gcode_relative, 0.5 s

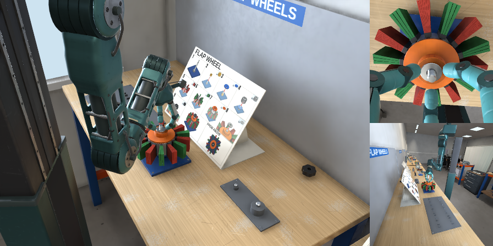R 177 302 138, 2 0 -100, 7 -100 0, 35, tips 0 -25 153, 23 13 152, -23 13 152. Base. Camera 244 -615 765, 1 83 -56, 100 -1 0

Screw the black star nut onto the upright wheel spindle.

G91 G1 X4.4 Y-1.1 Z18.9 A0.1 B-0.1 C-0.5 S63.1
M100 (thumb) 0.0 -10.5 0.0
M100 (index) 8.7 5.0 0.0
M100 (middle) -8.7 4.7 0.0
